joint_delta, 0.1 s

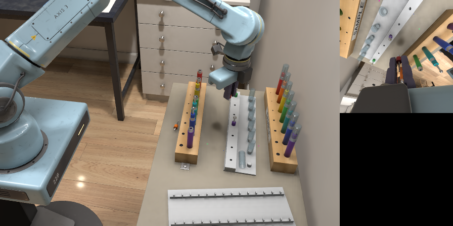R joints -51 56 -57 83 25 80 7, 610 209 140, 0 0 -100, -67 -74 0, 10. Torso joints 507. Camera 546 -500 684, -11 74 -67, 99 15 1

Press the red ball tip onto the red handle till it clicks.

R441483488513487511543490 T499
